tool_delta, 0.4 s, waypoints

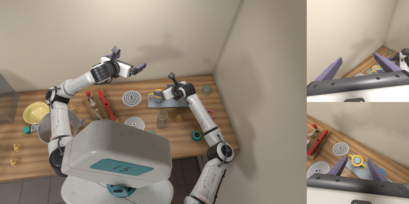R 83 989 724, -37 74 56, 84 0 55, 79. L -80 770 732, 36 53 77, 91 0 -42, 128. Base. Camera 1139, 3 84 54, 100 -3 0

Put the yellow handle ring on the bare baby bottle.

R484501559500500500500 L500501500500500500500 B500500500
